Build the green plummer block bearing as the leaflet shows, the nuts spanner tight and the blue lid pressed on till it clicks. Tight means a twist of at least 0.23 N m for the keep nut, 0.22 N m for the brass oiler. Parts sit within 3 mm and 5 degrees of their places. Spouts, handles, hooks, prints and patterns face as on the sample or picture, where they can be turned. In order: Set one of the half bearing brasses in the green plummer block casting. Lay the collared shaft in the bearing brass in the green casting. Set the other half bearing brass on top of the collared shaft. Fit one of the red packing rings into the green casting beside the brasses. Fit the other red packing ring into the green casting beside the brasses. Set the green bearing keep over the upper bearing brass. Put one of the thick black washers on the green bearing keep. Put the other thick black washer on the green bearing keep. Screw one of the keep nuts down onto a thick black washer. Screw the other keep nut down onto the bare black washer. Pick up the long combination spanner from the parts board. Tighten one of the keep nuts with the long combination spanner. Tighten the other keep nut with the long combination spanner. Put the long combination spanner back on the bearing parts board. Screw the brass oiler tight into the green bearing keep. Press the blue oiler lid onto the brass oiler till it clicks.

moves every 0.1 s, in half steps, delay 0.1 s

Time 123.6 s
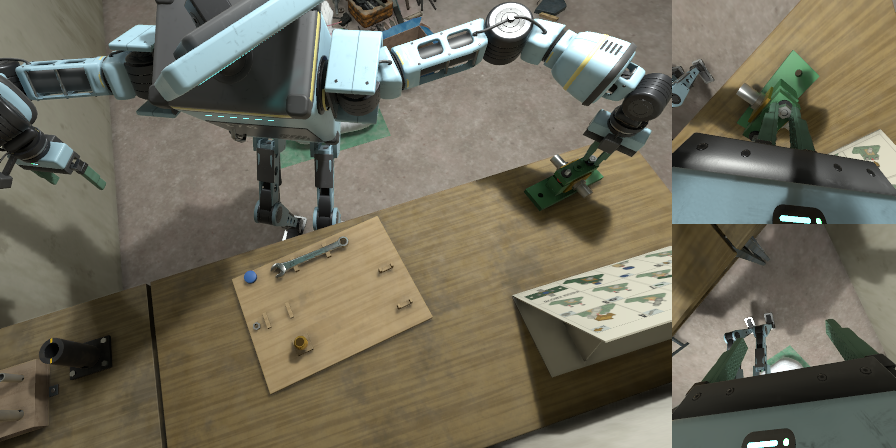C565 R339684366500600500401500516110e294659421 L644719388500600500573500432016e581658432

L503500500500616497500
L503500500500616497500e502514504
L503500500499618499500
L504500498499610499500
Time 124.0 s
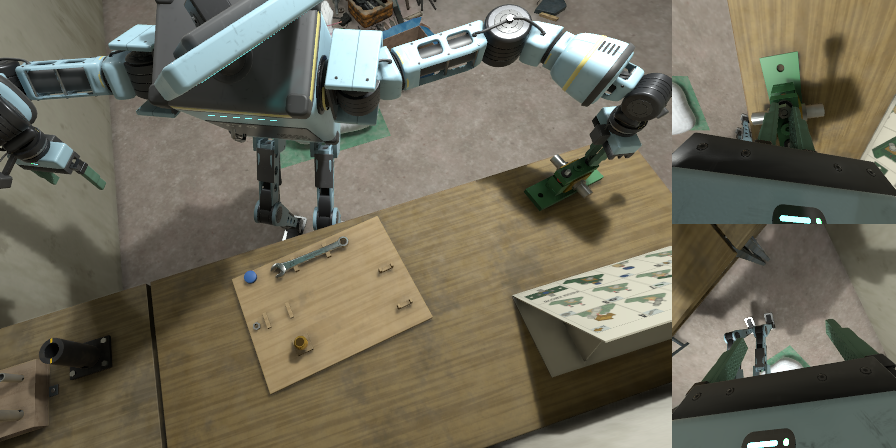C565 R339684366500600500401500516110e294659421 L644719388500600500495500400016e581660433

L504500498499580499500
L503500497499552499500
L503500497499540499500
L503500497499538499500
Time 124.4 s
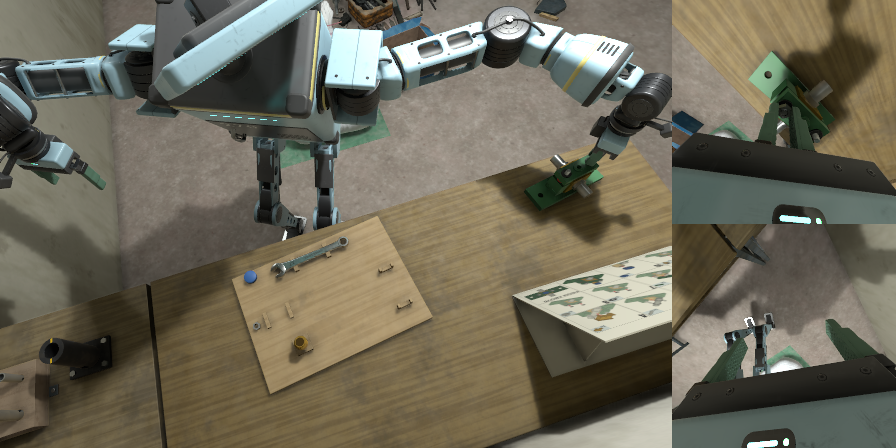C565 R339684366500600500401500516110e294659421 L644719388499600500443500418016e581661433

L503500497499538499500
L503500497499546499500
L503500497499574499500
L503500497499600499500
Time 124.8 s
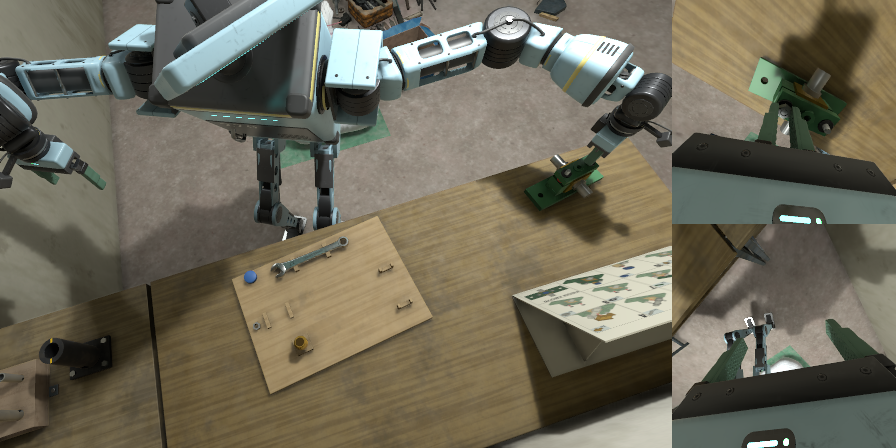C565 R339684366500600500401500516110e294659421 L644719388499600501419500442016e581661433

L503500497499614499500
L501502496499616499500
L501502496499616499500
L501502496497614500500
